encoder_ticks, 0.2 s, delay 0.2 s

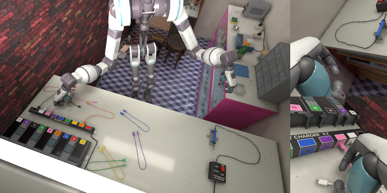R joints 13 14 46 105 -12 -85 35, 426 -742 38, 10 1 -99, 15 -99 0, 12, tips 24 36 133, 26 81 136, 9 55 93. L joints 24 31 10 113 21 -97 18, 621 482 202, 0 1 -100, -94 -34 -1, 2, tips 24 -42 133, 27 -75 135, 9 -54 93. Torso joints 567. Base. Camera 1068 -282 1102, -48 15 -86, 22 97 5
2198,2203,2567,3241,1913,1078,2450,12,24,36,133,26,81,136,9,55,93,2320,2406,2167,3334,2282,944,2253,2,24,-42,133,27,-75,135,9,-54,93,567,0,0,2048

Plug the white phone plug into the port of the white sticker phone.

2179,2204,2555,3215,1962,1131,2407,6,24,38,133,26,78,135,8,55,93,2320,2406,2167,3335,2282,944,2253,3,24,-42,133,26,-75,135,9,-54,93,567,0,0,2048
